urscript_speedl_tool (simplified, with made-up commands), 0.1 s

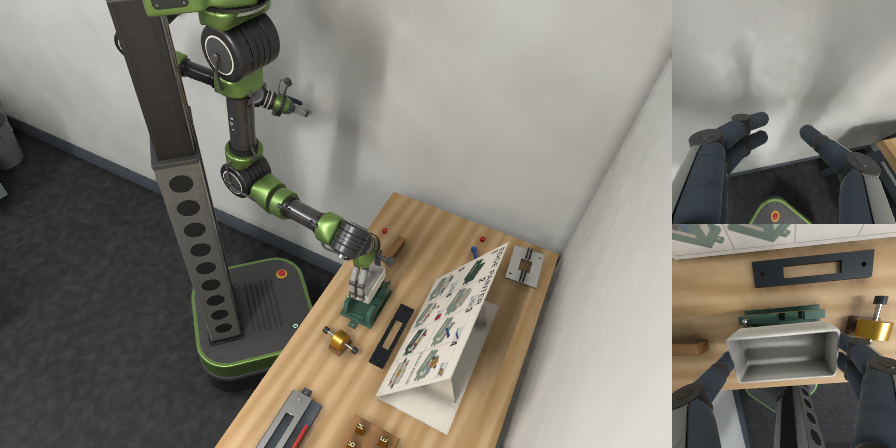R 101 1110 817, 11 99 -6, -48 0 -88, 104, tips 0 -60 146, 12 61 147, -12 61 147. L -104 999 1455, 57 57 59, 72 0 -69, 34, tips 0 26 145, 12 -25 147, -12 -25 147. Base. Camera 1229, 1 74 68, 100 -1 0

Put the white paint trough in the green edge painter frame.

right: speedl(in_tool([-0.013, -0.010, 0.071, -0.01, 0.00, 0.04]), a=5)
right: rq_move(75)
right: set_thumb([0.000, 0.000, 0.000])
right: set_index([0.000, 0.000, 0.000])
right: set_middle([0.000, 0.000, 0.000])
left: speedl(in_tool([0.000, 0.000, 0.000, 0.00, 0.00, 0.00]), a=5)
left: rq_move(186)
left: set_thumb([0.000, 0.000, 0.000])
left: set_index([0.000, 0.000, 0.000])
left: set_middle([0.000, 0.000, 0.000])
set_base([0.000, 0.000, 0.00])
